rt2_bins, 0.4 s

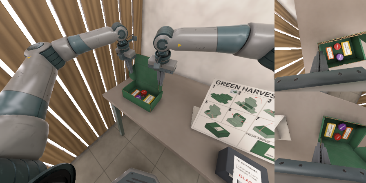R 607 -16 187, 24 -10 -97, 35 94 -1, 2. L 705 199 187, 23 -12 -97, -49 -87 -1, 2. Base. Head 13 42. Camera 137 20 527, 72 17 -67, 23 -97 0

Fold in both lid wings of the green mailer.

0 117 137 117 121 96 108 254 114 131 118 109 102 150 255 128 128 128 128 128
